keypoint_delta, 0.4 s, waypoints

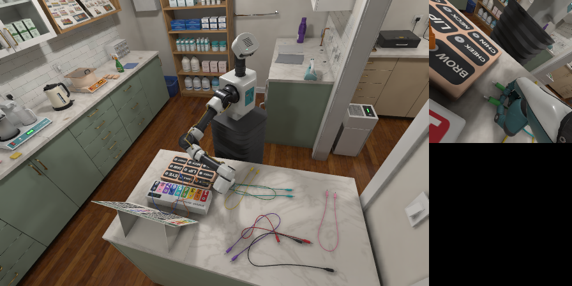R -29 1022 696, 0 100 1, 25 -1 97, 0, tips 17 38 106, 20 53 107, 7 45 63, -10 42 56, -22 42 51. Base. Camera 1898, -6 68 73, 100 9 0

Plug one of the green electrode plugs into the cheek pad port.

R508446486t501506498i500494497m500499501r501499501l501499501 B500500500
